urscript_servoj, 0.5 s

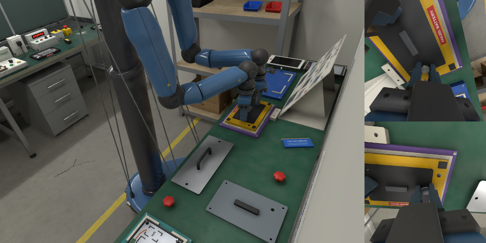R joints -36 4 95 0 -99 41, 391 12 846, 0 0 -100, -8 -100 0, 20. L joints -13 1 99 0 -100 -135, 435 136 845, 0 0 -100, -53 85 0, 20. Torso joints 750. Base. Camera 400 -912 1537, -24 75 -61, 97 24 -9
servoj([-0.6301, 0.0770, 1.6543, 0.0023, -1.7282, 0.7076]) # right
rq_move(200) # right
servoj([-0.2199, 0.0194, 1.7209, 0.0014, -1.7377, -2.3575]) # left
rq_move(200) # left
set_torso([0.750])
set_base([0.000, 0.000, 0.0000])

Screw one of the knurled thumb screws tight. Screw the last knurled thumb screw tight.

servoj([-0.6323, 0.0776, 1.6517, 0.0019, -1.7260, 0.9849]) # right
rq_move(170) # right
servoj([-0.2213, 0.0195, 1.7215, 0.0024, -1.7389, -2.6314]) # left
rq_move(170) # left
set_base([0.000, 0.000, 0.0001])
